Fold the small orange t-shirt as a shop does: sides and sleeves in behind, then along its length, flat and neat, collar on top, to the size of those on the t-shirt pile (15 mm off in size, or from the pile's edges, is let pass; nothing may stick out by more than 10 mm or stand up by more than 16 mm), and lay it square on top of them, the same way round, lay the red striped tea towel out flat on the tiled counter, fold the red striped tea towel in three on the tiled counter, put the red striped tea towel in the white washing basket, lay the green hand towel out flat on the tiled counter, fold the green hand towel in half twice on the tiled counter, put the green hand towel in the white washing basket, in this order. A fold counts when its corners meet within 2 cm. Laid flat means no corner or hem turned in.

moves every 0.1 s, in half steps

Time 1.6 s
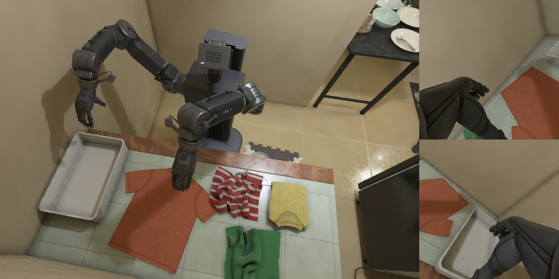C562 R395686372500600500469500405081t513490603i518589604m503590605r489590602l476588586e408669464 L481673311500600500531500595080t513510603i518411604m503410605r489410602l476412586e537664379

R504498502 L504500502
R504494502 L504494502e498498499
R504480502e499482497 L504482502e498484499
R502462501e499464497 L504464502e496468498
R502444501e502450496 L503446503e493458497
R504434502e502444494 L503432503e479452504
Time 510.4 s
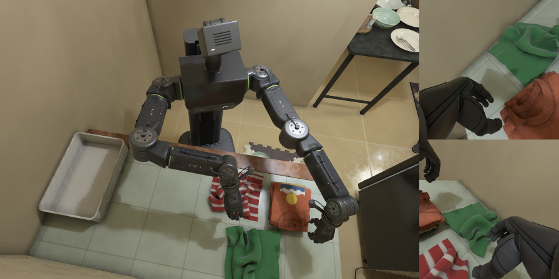C562 R531724295517598502510500401056t512505605i517573605m504573605r490575602l477575592e447675338 L602734277501596527516473595030t513483604i518440605m503439605r490438602l477437592e582689357

L501500509e548502520
L500506515497500501500e587496540
L499510522496500500500e601496550
L499518528495498502500
L499520528
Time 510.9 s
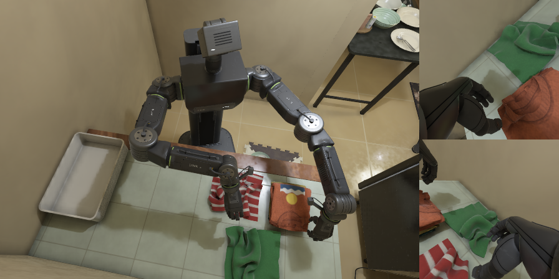C562 R531724295517598502511500401056t512505605i517573605m504573605r490575602l477575592e447675338 L603736280501597525516475596030t513482604i518440605m503439605r490438602l477437592e597688364

L497518523495500502500
L497520516495500502500
L499520513495500502500
L498522510
L499520508497500501500
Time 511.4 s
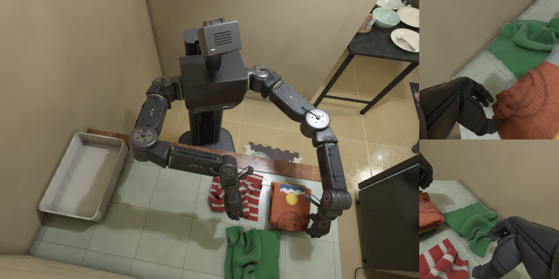C562 R531724295517598502510500401056t512505605i517573605m504573605r490575602l477575592e447675338 L603741282500598522516478596030t513482604i518440605m503439605r490438602l477437592e605690369

L498520506
L498520504
L498520504
L498518504
hold
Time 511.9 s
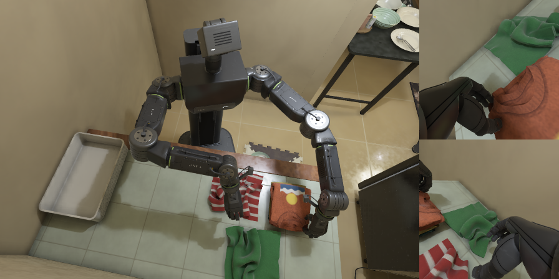C562 R531724295517598502510500401056t512505605i517573605m504573605r490575602l477575592e447675338 L603745282500598521516479596030t513482604i518440605m503439605r490438602l477437592e606692370

hold
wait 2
L498498506t500495500i500505500m500505500r500505500l500505500
hold
L499498508t500495500i500505500m500505500r500505500l500505500
L498498510t500496500i500505500m500505500r500505500l500505500
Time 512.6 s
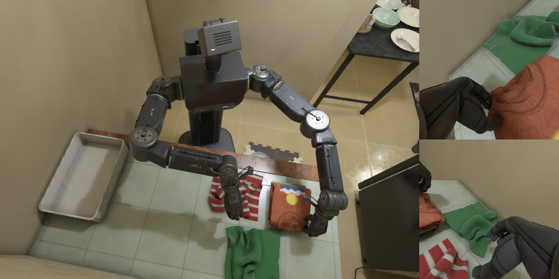C562 R531724295517598502510500401056t512505605i517573605m504573605r490575602l477575592e447675338 L603745283500598521516479596022t513479605i518444605m503444605r490443602l477442592e606692370

L498498510t500496500i500505500m500505500r500505500l500505500
L498496510t500496500i500505500m500505500r500505500l500505500
L500496511t500495500i500505500m500505500r500505500l500505500
L500496511t500495500i500506500m500505500r500505500l500505500
L500498511t500495500i500506500m500505500r500505500l500505500
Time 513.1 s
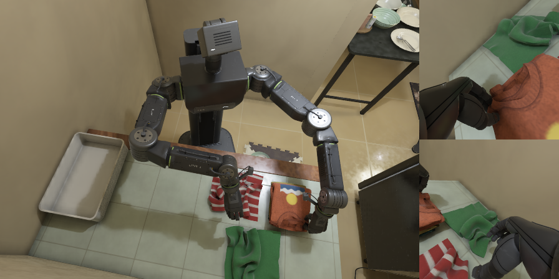C562 R531724295517598502510500401056t512505605i517573605m504573605r490575602l477575592e447675338 L603745284500598521516479596007t513472605i518452606m503452605r490451602l476450592e608692372

L499498508t500495500i500506500m500506500r500505500l501505500
Lt500495500i500506499m500506500r500505500l501506500
L498498506t500494499i500507498m500506499r500505500l500505500
Lt500492499m500506499r500505500l500505500
Lt500489497i499506498m501504498r500504500
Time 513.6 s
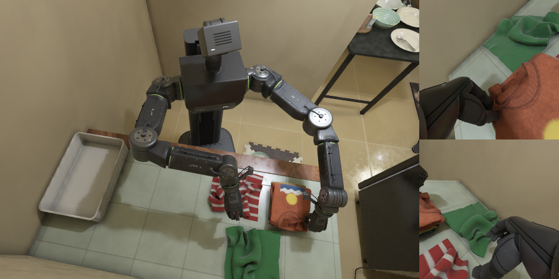C562 R531724295517598502510500401056t512505605i517573605m504573605r490575602l477575592e447675338 L603745285500598521516479596001t513471606i518457606m503458607r490459602l476458592e609692373

Lt502477491i498512495m501507496
Lt503467484i497518492m502511494
Lt504465482i497519491
hold
hold
L497494501
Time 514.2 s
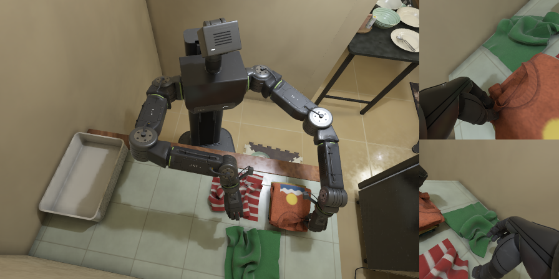C562 R531724295517598502510500401056t512505605i517573605m504573605r490575602l477575592e447675338 L603745285500598521516479596000t513469606i519458606m501458606r490461602l477460592e609692373

L498490499m503511494
L497486497
L497486497
L496488494
L496492494
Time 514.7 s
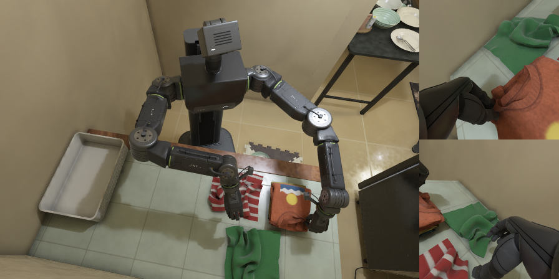C562 R531724295517598502510500401056t512505605i517573605m504573605r490575602l477575592e447675338 L603743284500598521516479596000t513469606i519458606m505458607r490461602l477460592e608691372

L495494491497500501500
L496496489
L494496489496500500500
L494498489
L494500489496500500500
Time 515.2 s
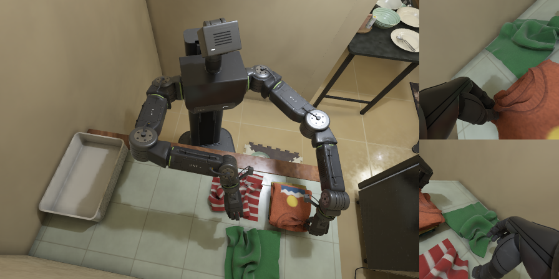C562 R531724295517598502510500401056t512505605i517573605m504573605r490575602l477575592e447675338 L602743281500598520516481597000t513469606i519458606m505458607r490461602l477460592e606692370

L498502490
L499504493496500500500
L497506497
L498504499
hold
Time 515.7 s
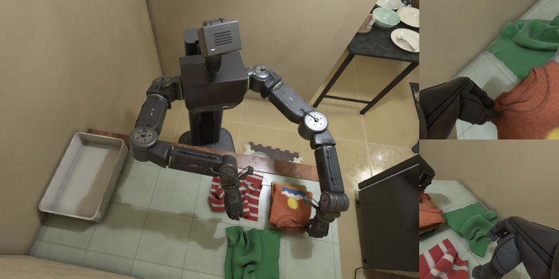C562 R531724295517598502510500401056t512505605i517573605m504573605r490575602l477575592e447675338 L603744279499598518516483597000t513469606i519458606m505458607r490461602l477460592e604693369

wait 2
L498498506
L499498508503500499500
L498500510
L500500511504500500500
L500502511505502498500
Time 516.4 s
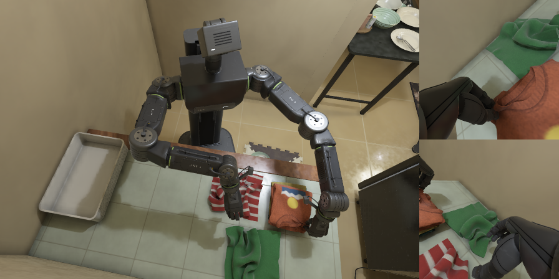C562 R531724295517598502510500401056t512505605i517573605m504573605r490575602l477575592e447675338 L603744280500598519516481597000t513469606i519458606m505458607r490461602l477460592e605693369

L500500511505502498500
L499502513505500498500
L499500513504500500500
L500500511504500500500
L498500510504500500500
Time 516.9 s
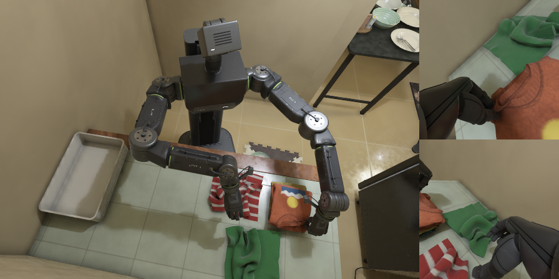C562 R531724295517598502510500401056t512505605i517573605m504573605r490575602l477575592e447675338 L603745282500597523517478596000t513469606i519458606m505458607r490461602l477460592e605693369

hold
hold
hold
hold
L500498500
L500500496
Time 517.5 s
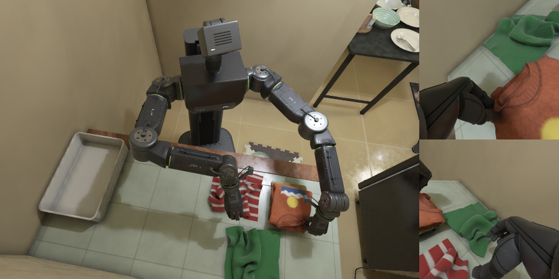C562 R531724295517598502510500401056t512505605i517573605m504573605r490575602l477575592e447675338 L603745282500597524517476596000t513469606i519458606m505458607r490461602l477460592e604693369

L501500494501500498500
L501500494
hold
L498498499
L499498502500500500500
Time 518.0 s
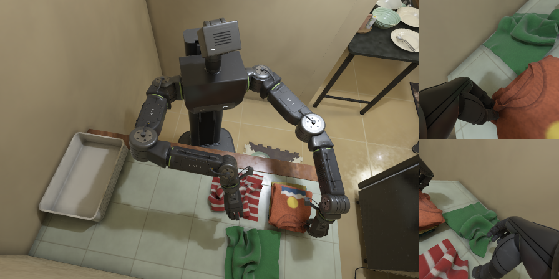C562 R531724295517598502510500401056t512505605i517573605m504573605r490575602l477575592e447675338 L604745281501597525516476596000t513469606i519458606m505458607r490461602l477460592e601693366

hold
L497498503
hold
Lt503470486i497516493m499509495r500498500l499498500
L496498498497500501500t501487494i499500499m498497498r499493500l498492501
L497496497496500500500t499508499i500485501m499484499r499479501l499479501
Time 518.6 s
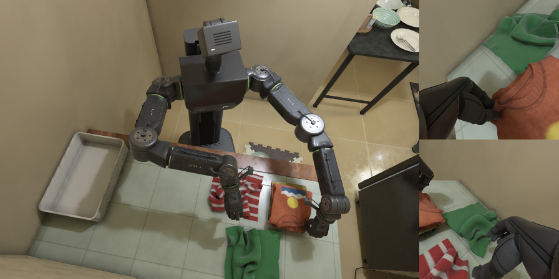C562 R531724295517598502510500401056t512505605i517573605m504573605r490575602l477575592e447675338 L603745281501597525517475595000t513469606i519457606m504457607r490460602l476459592e601694366

L496496494494500499500t500516499i500480501m500481499r499477500l501478500
L496496494493500501500t500520500i499480499m500483499r501484499
L494494493493500501500t500512500i499490498m500492500r501493499
L494494493493500501500t500504500l501497499
L495492491491498501500r500499500
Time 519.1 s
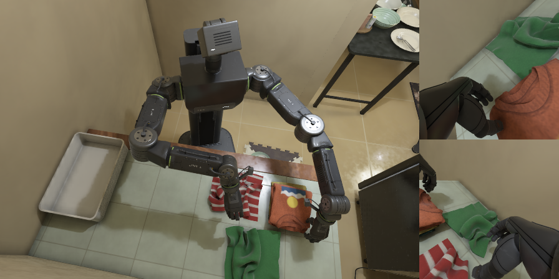C562 R531724295517598502510500401056t512505605i517573605m504573605r490575602l477575592e447675338 L603745278500598520517480597037t513486605i517436605m503436605r489437602l477435592e600694366

L495490491491498501500t500499500
L496488489491500501500
L495486491491500501500
L496484494491500501500
L496482498490500502500
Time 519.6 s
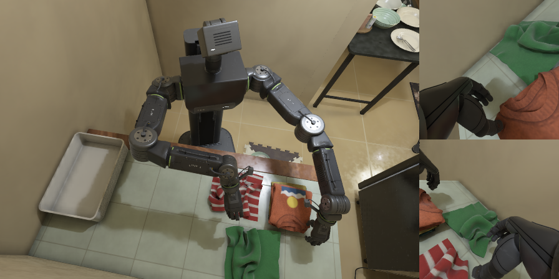C562 R531724295517598502510500401056t512505605i517573605m504573605r490575602l477575592e447675338 L603743275499599514516486598036t513485605i517436605m503436605r489436602l477434592e601694366

L497482503
L498480506493500501500
L498480506493500501500
L498478506493500501500
L497478507493500501500
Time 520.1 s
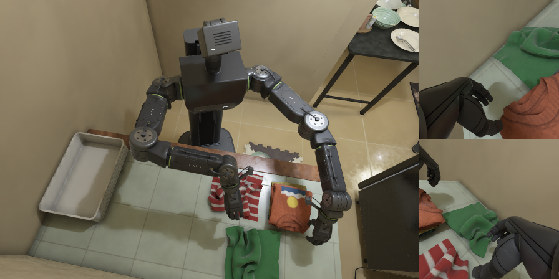C562 R531724295517598502510500401056t512505605i517573605m504573605r490575602l477575592e447675338 L602739275498600508517492598036t513485605i517436605m503436605r489436602l477434592e604692369

L495478507
L496478509496500500500
L497478507496500500500
L494480508495500502500
L497484507
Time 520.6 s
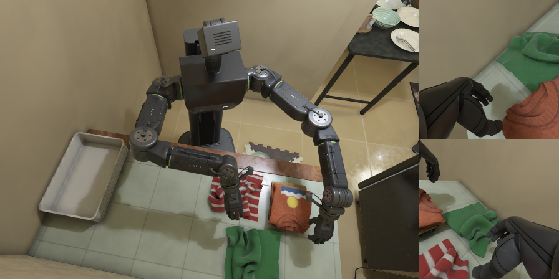C562 R531724295517598502510500401056t512505605i517573605m504573605r490575602l477575592e447675338 L602735276498600505517496599036t513485605i517436605m503436605r489436602l477434592e608691371

L498490506
hold
hold
hold
L496492515494500499500t500505500i500495500m500495500r500495500l500496500
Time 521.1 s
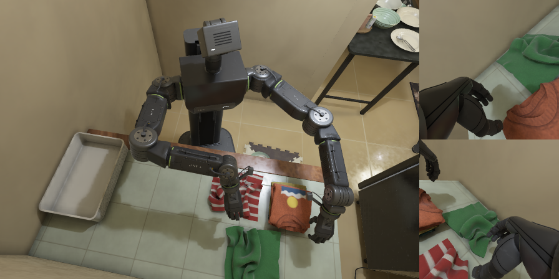C562 R531724295517598502510500401056t512505605i517573605m504573605r490575602l477575592e447675338 L602734276497600504517497599036t513485605i517436605m503436605r489436602l477434592e608690372

L494488528487500501500
L493484541482500501500l500496500
L493482547480500502500e555494560
L491482551480500502500e552494566
L491482553477500503500e550498567
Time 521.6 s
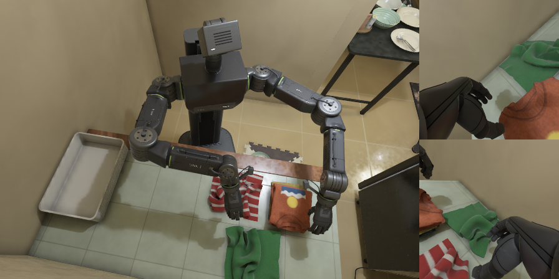C562 R531724295517598502511500401056t512505605i517573605m504573605r490575602l477575592e447675337 L601731283497600492516509598046t513490605i517431605m503431605r489431602l477429592e619689383

L489486556477500503500e546502570
L491486557474500504500e544506575
L490488559472500503500e539508571
L492490560472500503500
L492492560472502505500
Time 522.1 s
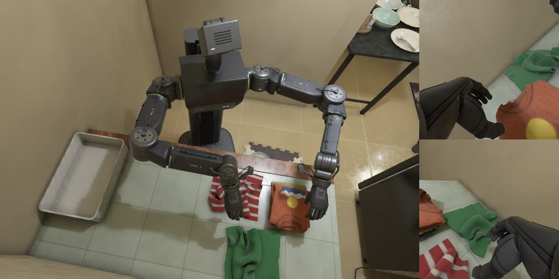C562 R531724295517598502511500401056t512505605i517573605m504573605r490575602l477575592e447675337 L600728294495596473516528595046t513490605i517431605m503431605r489431602l477429592e629690400

L492496560472502505500
L494498559470500504500
L496500559470500504500
L497504562470500504500
L498508566470500504500
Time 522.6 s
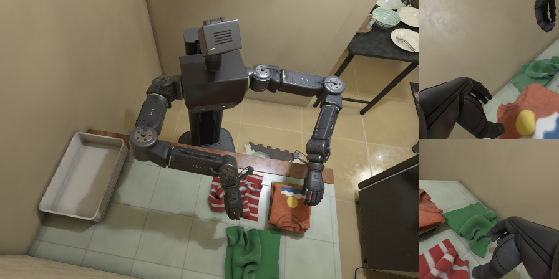C562 R531724295517598502511500401056t512505605i517573605m504573605r490575602l477575592e447675337 L599728306493587452514548586046t513490605i517431605m503431605r489431602l477429592e634695416

L498512566469502506500
L498514565469502506500
L500518561472502505500
L500522556472500503500
L500524550474500504500
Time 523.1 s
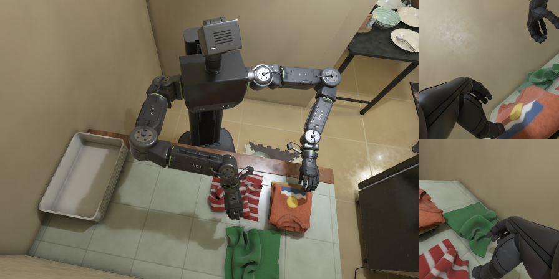C562 R531724295517598502511500401056t512505605i517573605m504573605r490575602l477575592e447675337 L600731319490573433512568572046t513490605i517431605m503431605r489431602l477429592e635698432

L497524542472502505500
L497522533473504506500
L494524524474504504500
L495528511477502503500
L495532502481502505500
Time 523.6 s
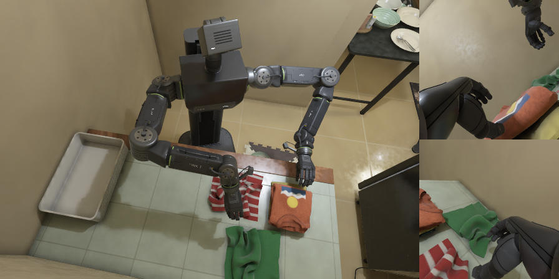C562 R531724295517598502510500401056t512505605i517573605m504573605r490575602l477575592e447675337 L600737324487559420510581558046t513490605i517431605m503431605r489431602l477429592e635699435

L495538491483502504500
L493542486486500503500
L495532487
hold
hold
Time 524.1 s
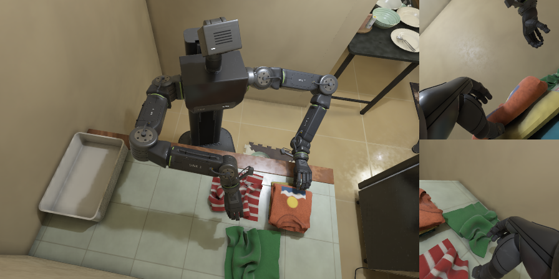C562 R531724295517598502511500401056t512505605i517573605m504573605r490575602l477575592e447675337 L599743321486553416509585552046t513490605i517431605m503431605r489431602l477429592e634705430

hold
hold
L497502501497500501500t500494500i500505500m500505500r500505500l500505500
L497506501496500500500
L497508501493500501500t500494500i500505500m500505500r500505500l500505500
L499510502493502501500i500501500m500501499r500503500l500503500
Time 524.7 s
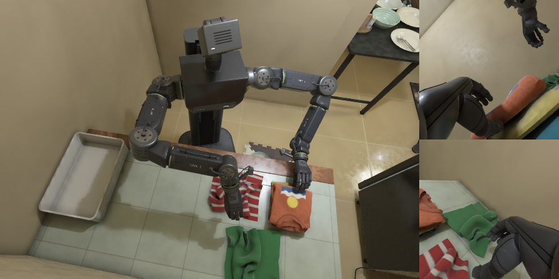C562 R531724295517598502510500401056t512505605i517573605m504573605r490575602l477575592e447675337 L599744321486551415508586550036t513484605i517436605m503436605r489436602l477434592e634706430

L500510500491502501500t500488498i500506500m500503499
L500510500491500501500t500498500i500501500m500501500
L499508497493500501500t501490497i500506499m500505499
L498506495495500502500t500505500i500499500m500501500
L498504490496500500500t499507501
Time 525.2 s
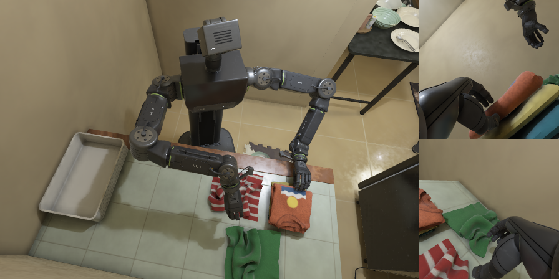C562 R531724295517598502510500401056t512505605i517573605m504573605r490575602l477575592e447675337 L599746321485546413508589546021t514475603i517441605m503440604r489438602l477436592e634708428

L496504485t499511502m500498501
L494506478t499510502e498510475
L494508473t499510501
L494508473t500510501
L494506478t500510501
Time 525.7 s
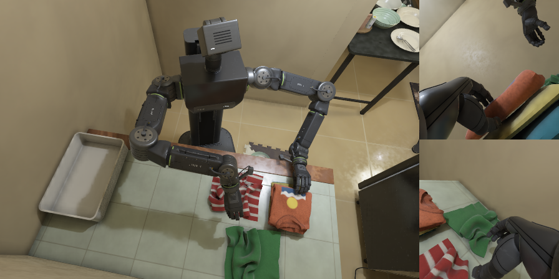C562 R531724295517598502510500401056t512505605i517573605m504573605r490575602l477575592e447675337 L599746317485545412508589544028t512480604i517439605m503438605r489438602l477436592e633710424

L496504485t500510501
Lt500511501
hold
Lt500511500
Lt500512500
L496504498
Lt500499501i500504500m500505500r500505500l500505500
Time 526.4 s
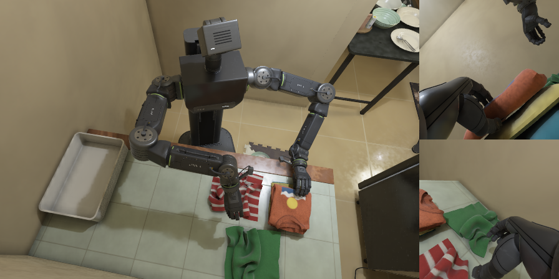C562 R531724295517598502510500401056t512505605i517573605m504573605r490575602l477575592e447675337 L598746315485545412508589545030t513482604i517439605m503438605r489438602l477436592e633711423

L496506498t500497501
L498506499t500497500i500504500m500505500r500505500l500505500
L497506501t500496500i500504500m500505500r500505500l500505500
Lt500497500i500504500m500505500r500505500l500505500
L497504503i500504500m500505500r500505500l500505500
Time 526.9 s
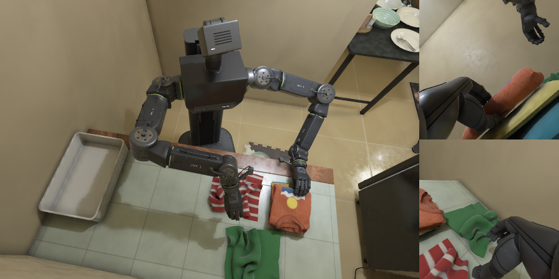C562 R531724295517598502510500401056t512505605i517573605m504573605r490575602l477575592e447675337 L598747315485545412508589545017t513474604i517444605m503445605r489445602l477443592e633711423

L497504501t500497500i500504500m500505499r500505500l500505500
Lt500497500i500504500m500506499r500505500l500505500
L497504501t500497500i500504500m500505500r500505500l500505500
Lt500497500i500505500m500505500r500505500l500505500
L499502502t500497500i500505500m500505500r500505500l500505500
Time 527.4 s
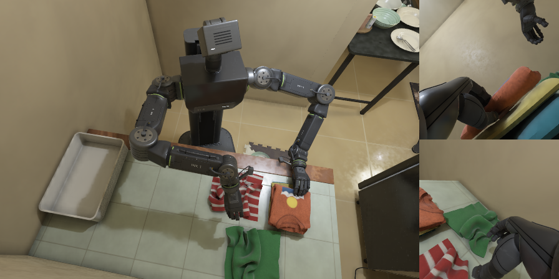C562 R531724295517598502510500401056t512505605i517573605m504573605r490575602l477575592e447675337 L598748315485545412508589545006t512470604i517450606m503452606r489453602l476452592e633711422

Lt500496500i500506499m500506499r500506500l500505500
Lt500496500i500507499m500507499r500506500l501505500
Lt500501500i500507499m500507499r500506499l501505500
Li500507499m500508499
L497502501t501493498m501505497
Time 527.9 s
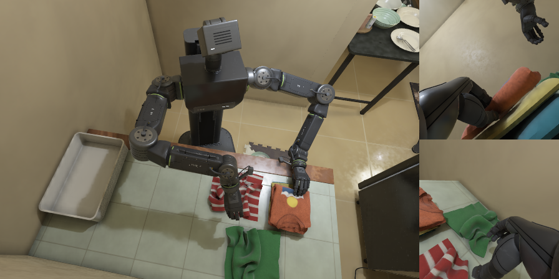C562 R531724295517598502510500401056t512505605i517573605m504573605r490575602l477575592e447675337 L598748315485545412508589544002t512470605i518454607m503457607r489459603l477460592e633711422

Lt502481493i499511495m501507495
Lt503470487i498516492m501509494
Lt504468484i498518491m501511494
hold
hold
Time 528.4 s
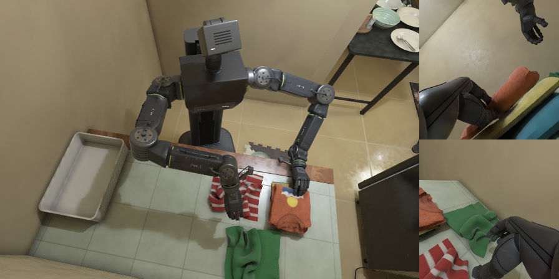C562 R531724295517598502510500401056t512505605i517573605m504573605r490575602l477575592e447675337 L598748315485545412508589544000t512468605i517454606m501456607r488459603l477460592e633711422

L499496502
L499492502
L498488504t505469484
L498486506
L499488508
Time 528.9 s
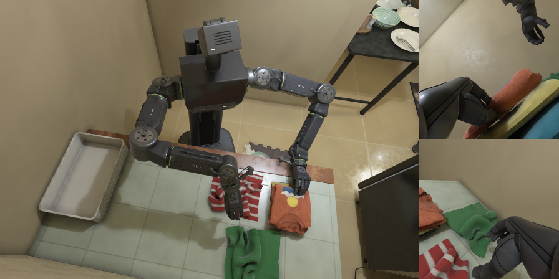C562 R531724295517598502510500401056t512505605i517573605m504573605r490575602l477575592e447675337 L598747316485545412508589545000t512468605i517454606m501456607r489460603l477460592e633711423

L499492508497500501500
L500496511496500500500
L499498513495500502500
L500498515495500502500
L500498515495500502500m504512494
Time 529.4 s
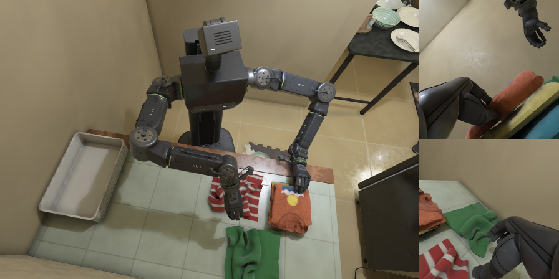C562 R531724295517598502510500401056t512505605i517573605m504573605r490575602l477575592e447675337 L599746318484543411507590542000t512467605i517454606m501456607r489461602l477460592e633710424

L501498518494500499500
L501498518494500499500
L502498520496500500500
L500498520495500502500
L501498518
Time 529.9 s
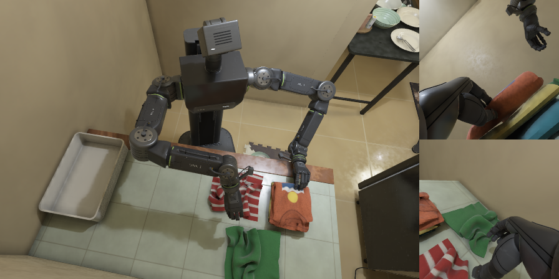C562 R531724295517598502510500401056t512505605i517573605m504573605r490575602l477575592e447675337 L599746321484539409507592539000t512467605i517454606m501456607r489461602l477460592e633710426

L500498515496500500500
L499498513
hold
hold
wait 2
L498498504
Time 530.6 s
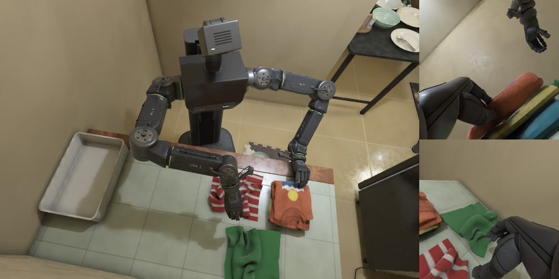C562 R531724295517598502510500401056t512505605i517573605m504573605r490575602l477575592e447675337 L600746323484538409507593537000t512467605i517454606m501456607r489461602l477460592e633709427

L499500506
L500500511500502500500
L501500513499504502500
L501498513
L501498513500504500500
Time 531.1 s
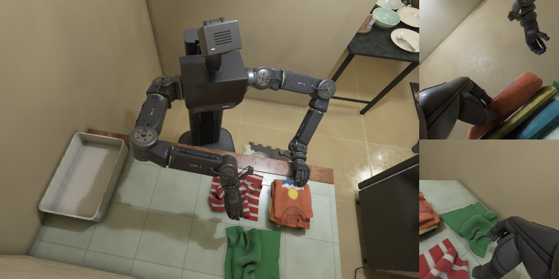C562 R531724295517598502510500401056t512505605i517573605m504573605r490575602l477575592e447675337 L600746325482537409507593537000t512467605i517454606m501456607r489461602l477460592e634708428

L501498513500504500500
L501498513500504500500
L501500513500504500500
L500500511
hold
